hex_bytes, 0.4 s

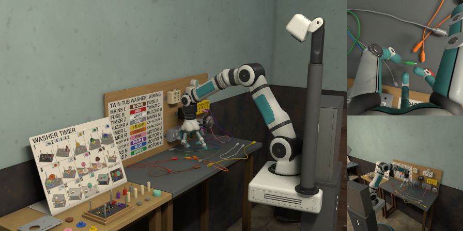R 98 664 2182, 6 100 2, -96 7 -27, 39, tips 0 -27 132, 113 -36 129, 17 22 132, -16 23 132, -113 -37 129. Base. Camera 721, 0 22 97, 100 0 0

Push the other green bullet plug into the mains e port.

7798348397FD7B337EC0A800800800800800800800800800800800800800800800800800800
